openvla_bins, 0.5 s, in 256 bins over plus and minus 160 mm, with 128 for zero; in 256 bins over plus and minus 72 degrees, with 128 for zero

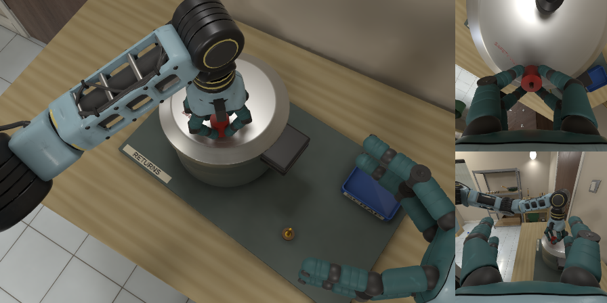R 109 56 375, -86 -42 30, 51 -78 36, 112, tips 19 -66 131, 19 66 131, -19 66 131, -19 -66 131. L -13 -49 671, 4 40 92, 98 -19 4, 19, tips 19 17 131, 19 -18 131, -19 -13 130, -19 12 131. Base. Camera 807, -5 -40 -92

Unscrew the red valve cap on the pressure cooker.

128 128 128 128 128 128 255 128 128 128 128 128 128 128 128 128 128 128 128 128 128 128 128 128 128 0 128 123 128 128 132 128 128 132 129 128 124 128 128 128 128
